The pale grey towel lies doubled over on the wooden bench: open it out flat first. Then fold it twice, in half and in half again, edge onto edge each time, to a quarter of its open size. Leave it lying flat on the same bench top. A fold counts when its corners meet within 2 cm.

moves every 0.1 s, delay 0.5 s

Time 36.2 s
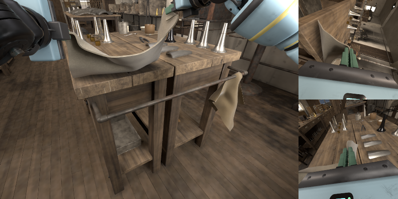C534 R519506401453529583587499550004e597530316 L444516354492519598499402519003e403535245

R498498508 L494496507
L498499502502500500500
hold
hold
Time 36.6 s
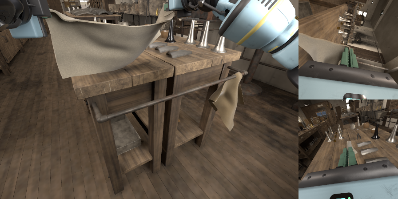C534 R518504412461516591592499540004e592531318 L432505363485510598498400510003e406531246

hold
hold
hold
hold
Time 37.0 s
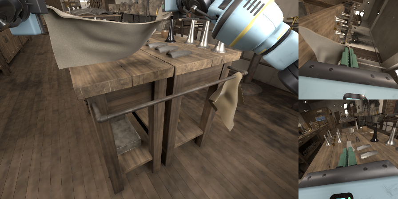C534 R517503415463512592593499537004e589532319 L429503366484506599499400506003e407531248

hold
hold
R497501507502501501500 L497501506501500500500
R492502515503502501500 L492502514503499501500
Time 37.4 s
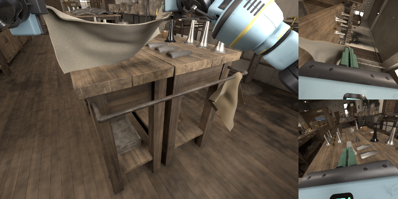C534 R518503415463512592593499537004e589532319 L429503366484506599499400506003e407532247

R485505527505503501500 L485505525506499501500e513505509
R480505536507504502500 L481507532508499501500e520505514
R480507537507504503500 L480508532508499502500e524505515
R482508534506504502500 L482508529507499502500
